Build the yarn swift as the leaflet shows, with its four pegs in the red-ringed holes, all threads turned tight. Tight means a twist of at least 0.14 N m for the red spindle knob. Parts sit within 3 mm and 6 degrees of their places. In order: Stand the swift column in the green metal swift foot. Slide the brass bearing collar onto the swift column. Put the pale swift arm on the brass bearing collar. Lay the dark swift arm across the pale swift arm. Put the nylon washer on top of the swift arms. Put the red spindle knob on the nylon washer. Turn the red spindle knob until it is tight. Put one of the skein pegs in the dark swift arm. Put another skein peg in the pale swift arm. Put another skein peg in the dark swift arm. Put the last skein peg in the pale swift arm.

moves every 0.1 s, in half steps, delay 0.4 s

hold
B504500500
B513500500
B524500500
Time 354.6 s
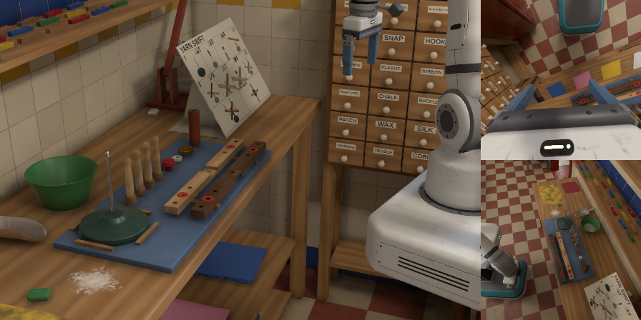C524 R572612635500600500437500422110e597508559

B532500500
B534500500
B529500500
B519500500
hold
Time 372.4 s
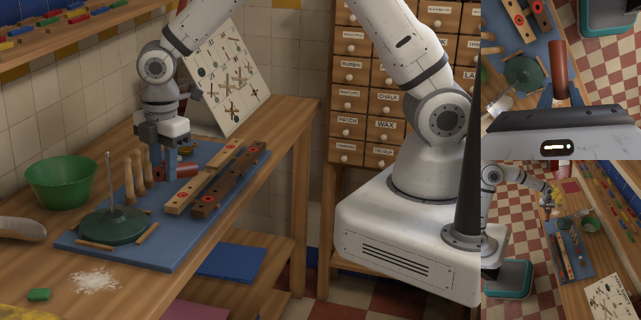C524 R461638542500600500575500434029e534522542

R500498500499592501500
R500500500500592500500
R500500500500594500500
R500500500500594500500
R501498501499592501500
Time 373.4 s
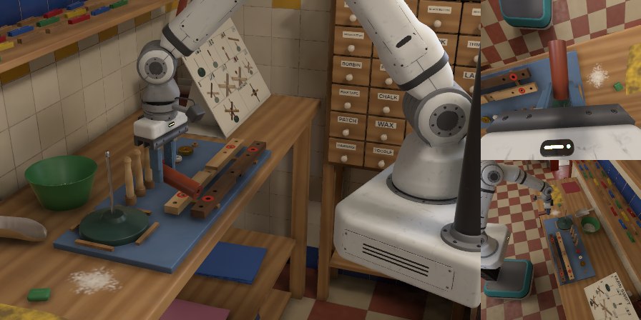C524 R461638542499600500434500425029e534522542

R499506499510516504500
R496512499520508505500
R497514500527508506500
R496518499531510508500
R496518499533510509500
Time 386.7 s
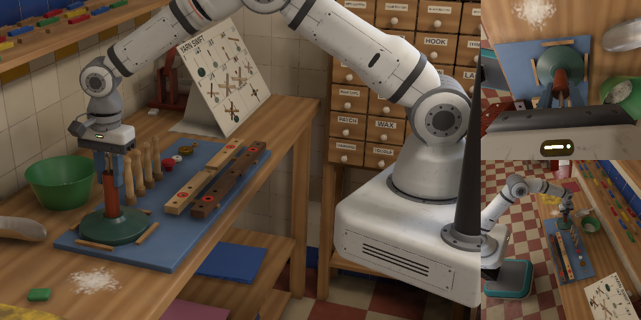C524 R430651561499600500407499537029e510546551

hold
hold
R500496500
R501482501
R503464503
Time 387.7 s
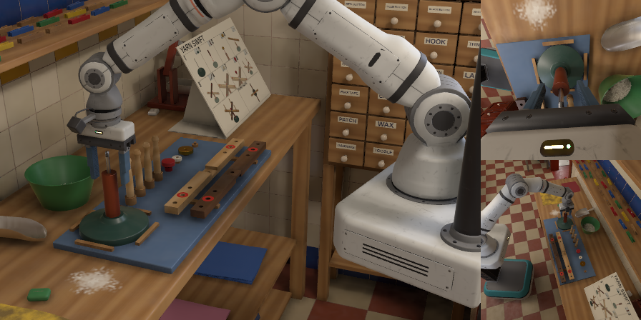C524 R430646562499600500407499537062e512544552

R533504602
R534506604
R534506604
R534506604
R534506604501500499500
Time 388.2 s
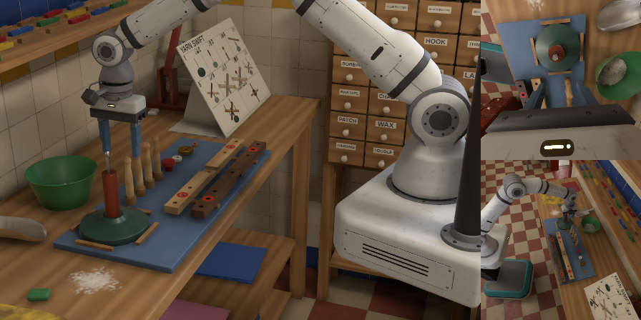C524 R436640581499600500407499537062e518540562

R534506604
R533506602
R533506602
R534506604
R534506604
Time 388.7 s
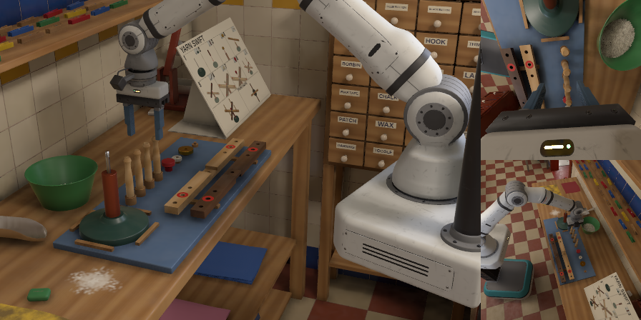C524 R445642608500600500407500537062e521541575

R534508601
R534512598
R533520594
R527536583
R522552567
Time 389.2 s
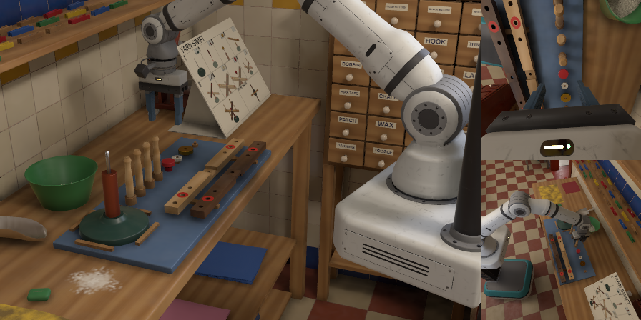C524 R454643635500600500407500537062e524547589

R514568546
R509572528
R505562513
R503544506
R501522501
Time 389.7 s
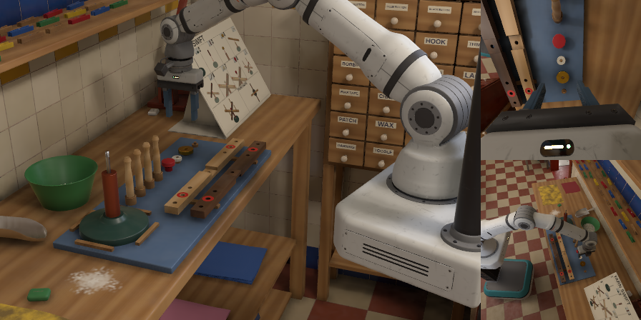C524 R461653657500600500407500537062e525558601

R501508499
hold
hold
hold
hold
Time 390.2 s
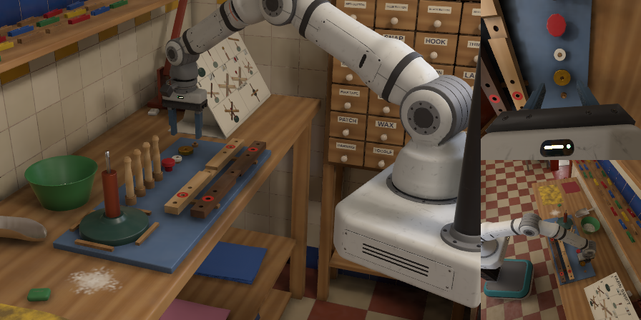C524 R462665660500600500407500537062e523564604

R497514500
R496530502
R496546502
R497550500
R500542500
R500528500
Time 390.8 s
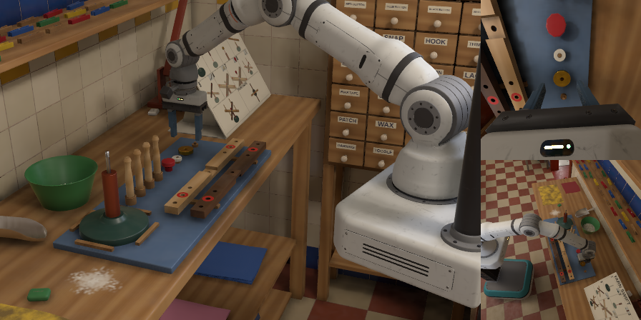C524 R462668660500600500407500537062e523566604

R500512500
hold
hold
hold
R500500500500500500460
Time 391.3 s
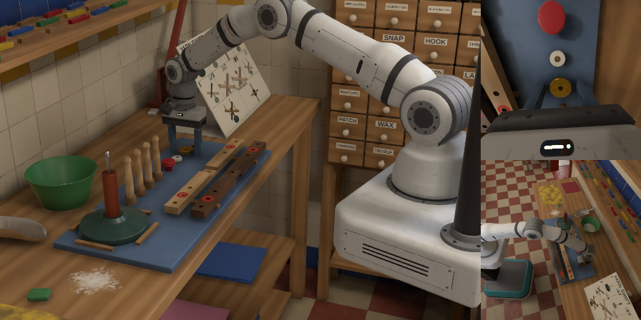C524 R461677660500600500407500537062e521572606

R500500500500500500460
R500500500500500500460
R500500500500500500460
R501500499500500500460
R501500499500500500490
R500496500500500500490
R500482500500500500490
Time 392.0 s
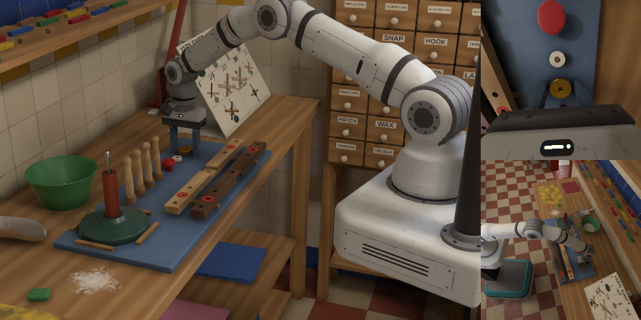C524 R461677660500600500407500537043e521572606

R500460500
R498432493
R495410485
R490408466
R484416450
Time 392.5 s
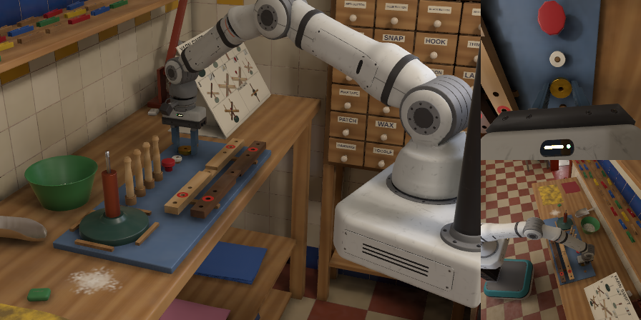C524 R461675660500600500407500537041e521570605

R478430430
R473442417
R472454405
R469462399
R467466398
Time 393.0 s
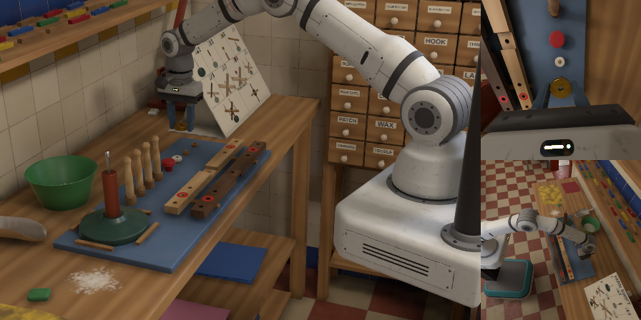C524 R459654651500600500407500537041e524554596

R467466398
R469466396
R469466396
R469466396
R469466396
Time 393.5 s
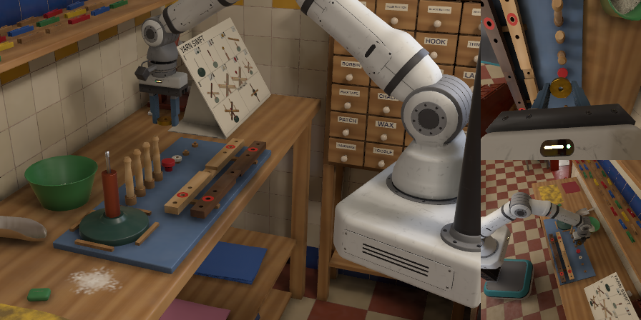C524 R451643626500600500407500537041e522543581

R469466396
R469466396
R467466398
R469468399
R472472407
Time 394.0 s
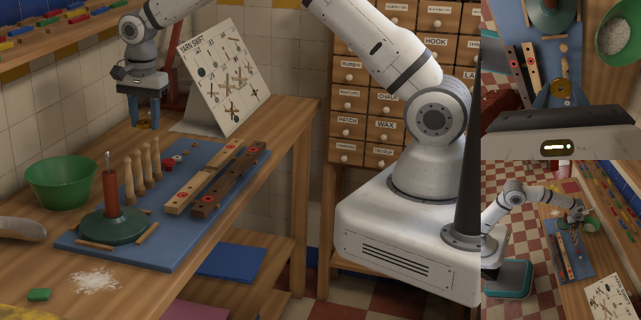C524 R442634599500600500407500537041e521537567

R476480423
R484498450
R494516475
R498514493
hold
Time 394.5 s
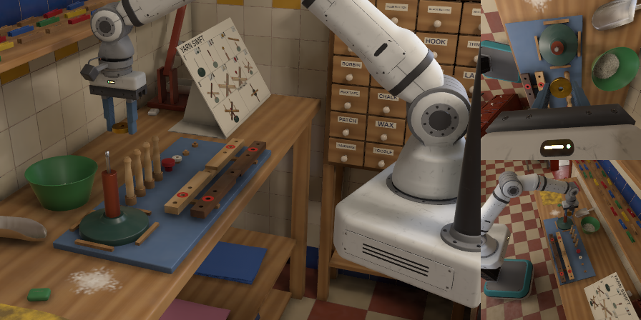C524 R434626573500600501407500537041e519536555

R500498500
hold
R499500499
R495502487
R492502476
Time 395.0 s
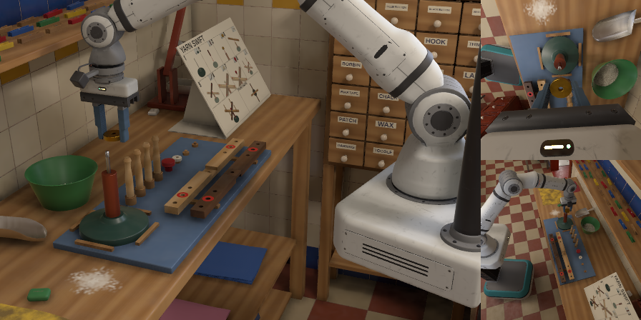C524 R433628568500600500407500537041e518537554

R489506471
R489508473
R492514482
R497520489
R500522494
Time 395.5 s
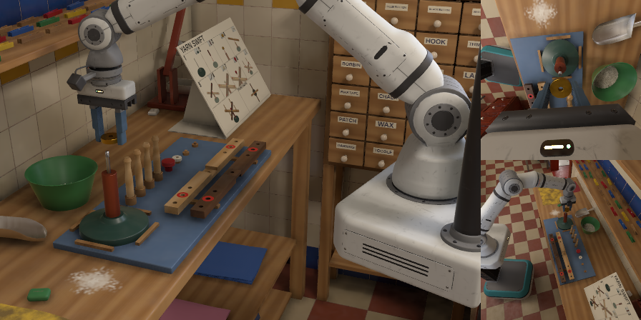C524 R431629564500600500407500537041e517538552

R500520497
R500518500
R500516500
R501510501
hold
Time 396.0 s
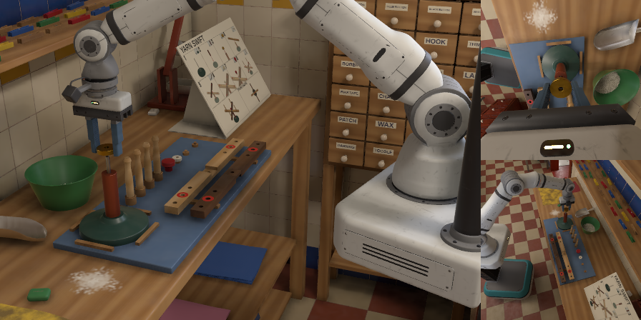C524 R430634561500600500407500537041e515540551

hold
hold
R500510500
R500522500
R500532500
R500534500
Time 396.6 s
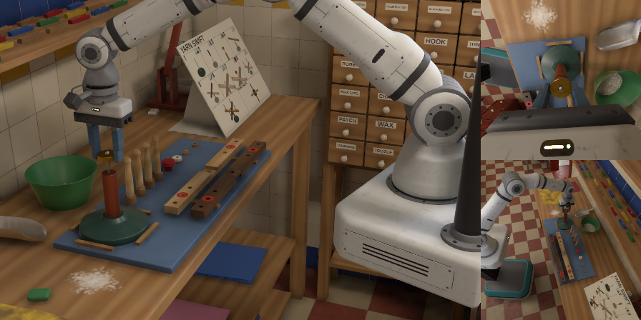C524 R430637561500600500407500537041e514541551

R501526499
R501518499
R500508500
R500502500
hold
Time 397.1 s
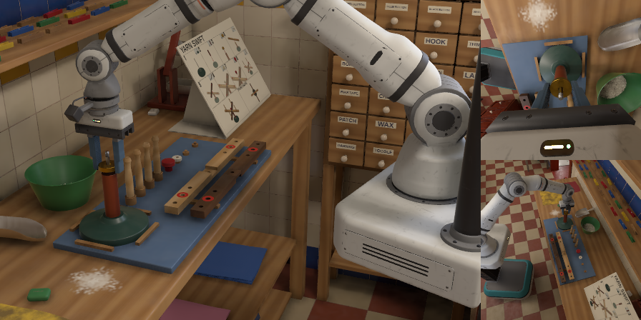C524 R430644561500600500407500537041e512544551

hold
R500502500500500500513
hold
hold
hold
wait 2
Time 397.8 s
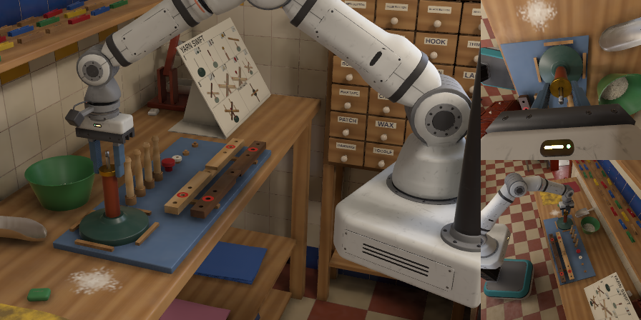C524 R430645561500600500407500537042e512545551

R500488500
R500470500
R504456507
R515450519
R529466539
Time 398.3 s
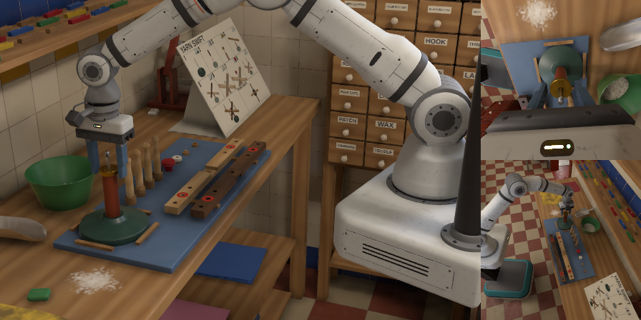C524 R430645561500600500407500537054e512544551

R546496559
R557522576
R562532583
R565536586
R565536586
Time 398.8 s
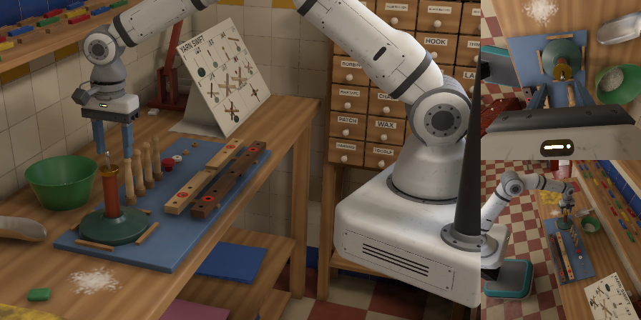C524 R436637569500600500407500537054e518538554

R565536586
R566536587
R566538587
R565538586
R565536586
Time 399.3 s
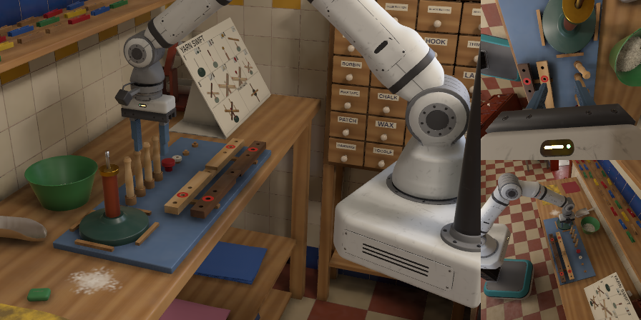C524 R452646591500600500407500537054e524534566

R565536586
R565536583
R562534580
R553528569
R538522550
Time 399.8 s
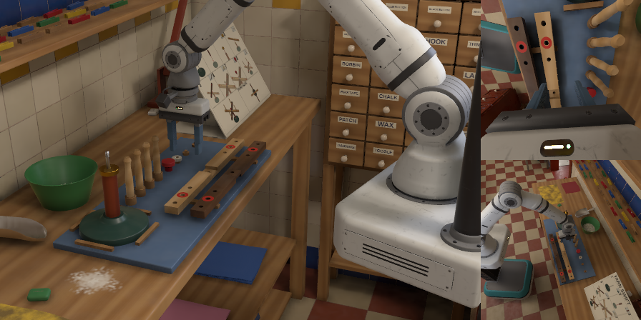C524 R470656614500600500407500537054e529535579

R522514529
R509504511
hold
hold
hold
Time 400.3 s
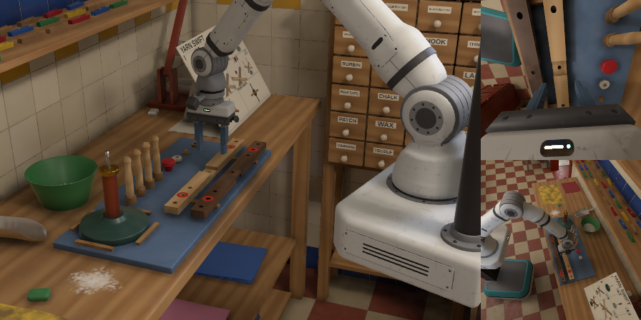C524 R482663629500600500407500537054e532538589

R499516501
R499534501
R499552501
R500556500
R500548500
R500532500
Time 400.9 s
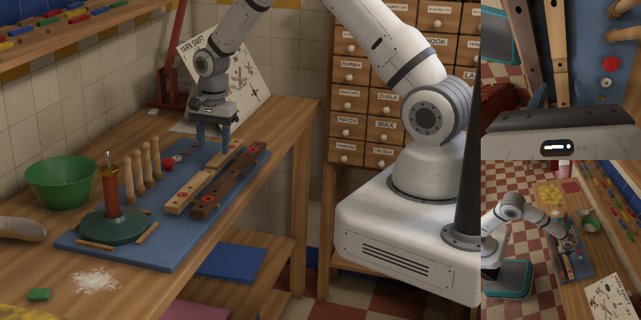C524 R482665630500600500407500537054e531540590

R500516500
hold
hold
hold
R501500499500500500460
